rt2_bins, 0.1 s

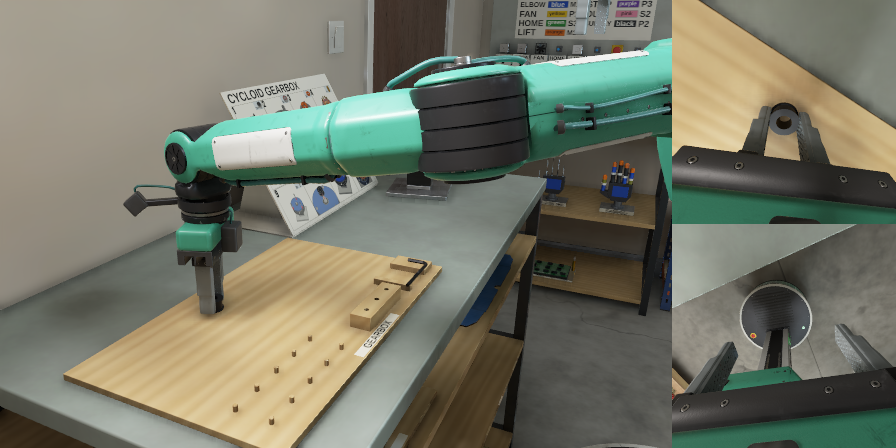R 347 -137 377, 0 1 -100, 0 -100 -1, 110. L 583 647 25, 0 1 -100, 54 -84 -1, 30. Base. Camera -23 1126 403, 59 -74 -33, -78 -62 0

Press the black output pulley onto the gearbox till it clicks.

0 128 128 128 128 128 128 0 128 128 132 128 128 128 254 128 128 128
